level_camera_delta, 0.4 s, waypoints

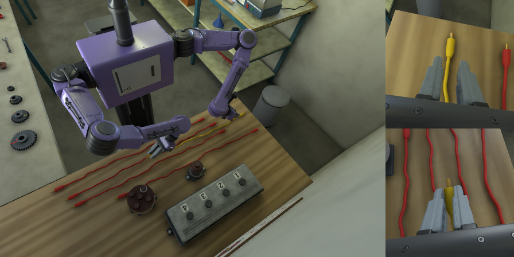R -124 925 426, -60 71 -37, -53 0 85, 15. L 294 924 682, 60 71 37, 53 0 -85, 24. Base. Camera 988, 6 85 53, 100 -7 0

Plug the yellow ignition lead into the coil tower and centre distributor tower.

R500500500500500500486 L541529524500499500500 B500500500
